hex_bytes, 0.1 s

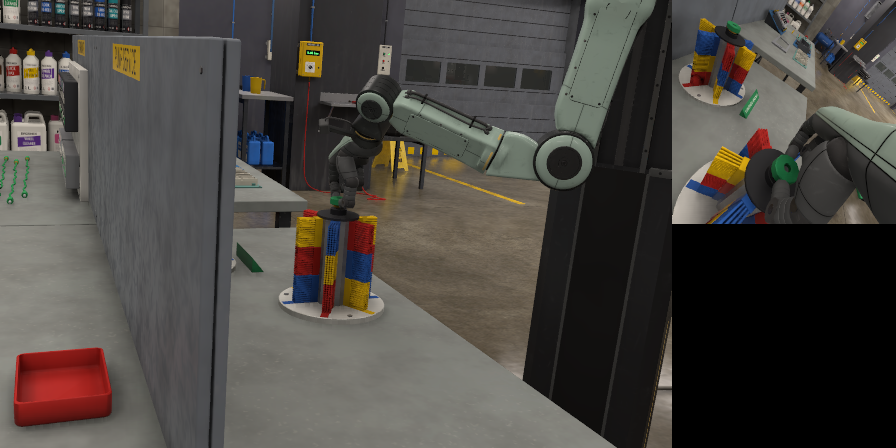R 32 295 1429, -1 100 0, -25 0 97, 17, tips 22 31 128, 23 81 131, 8 54 76, -13 52 68. Base. Camera 510, 2 23 97, 100 -7 0

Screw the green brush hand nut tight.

7FE7FB8027F27FB9F4FB7800800800800800800800800800800800800800800800
